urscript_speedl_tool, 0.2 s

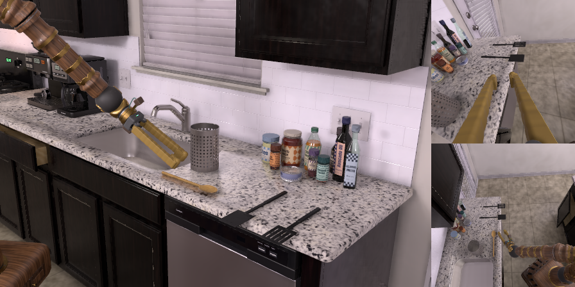R -127 540 1491, 76 60 -24, -37 10 -92, 40. Camera 684, 0 31 95, 100 -1 0

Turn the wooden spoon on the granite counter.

speedl(in_tool([-0.139, -0.181, -0.049, -0.30, -0.02, 0.13]), a=5)
rq_move(182)
